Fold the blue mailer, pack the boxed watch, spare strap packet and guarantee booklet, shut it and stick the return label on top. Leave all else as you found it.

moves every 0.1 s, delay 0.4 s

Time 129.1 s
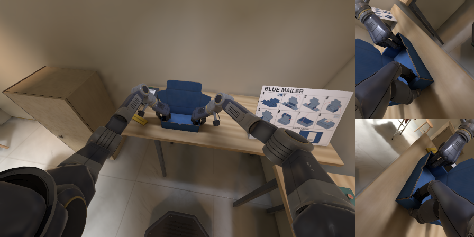C549 R531659374513598515402510518005t515536624i524556626m506556625r490543556l478541551e579590295 L477659383493598518402490515005t515462624i523442625m506442626r490457556l478458551e435604308

R501499498500501500500
hold
R501499498
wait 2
Rt501507498i499495499m500497499 Lt501493498i500503499m500503499
Rt500499500i500499500m500499500 Lt501500500i500501500m500501500
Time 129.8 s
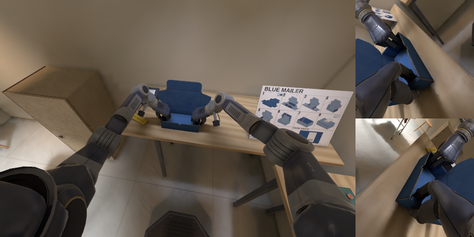C549 R531659374513598515402510519005t515536624i525557626m506557625r490543556l478541551e579590295 L477659383493598518402490515006t515462624i524442625m507442626r490457556l478458551e435604308

Rt500498500i500501500m500501500 Lt500502500i500498500m500499500
Rt500497500i500503500m500503500 Lt500503500i500497500m500497500
Rt500497500i500504500m500504500 Lt500503500i500496500m500496500
Rt500493500i500510499m500508500r500499502l500499501 Lt500508500i500492500m500492500r500501502l500501501
Ri499508499r500496504l501498505 Lm500493499r500502506l501502505
Rt500496500i499505499r500499505l500499504 Li500497500m500496499r500501504l501501504
Rr500499503l500499503 Lr500502504l501502504
Rr500501505l500499505 Lt500501500m500501500r500501505l501501504
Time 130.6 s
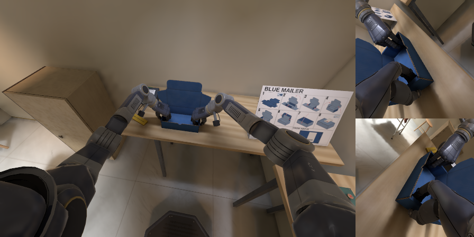C549 R531659374513598515402510519013t515533624i525560626m506561626r490543556l478541551e579590294 L477659383493598518402490515013t515466624i524438626m507438626r490457556l478458551e435604308

Rl501499504
Rl501500504 Lr500499504l500499503
Rr500500502 Lr500500504l500500502
Lr500500504
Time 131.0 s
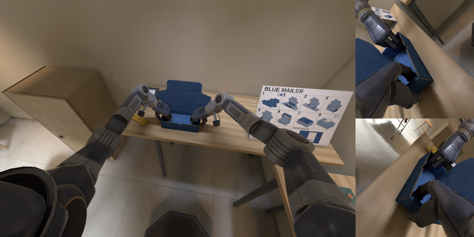C549 R531659374513598515402510519024t515528624i524567625m506566626r490541560l478540555e579590294 L477659383493598518402490515024t515472624i524434626m507433625r490460561l478461555e435604308

Rr500499501 Lr500500504
R500497498 L500498499t500501500
R500492498r500499501 L500494499r500499503
R500482499t500499500i500501500m500501500 L500484499t500502500i500499500m500499500
R500471499 L500472498t500501500r500500499
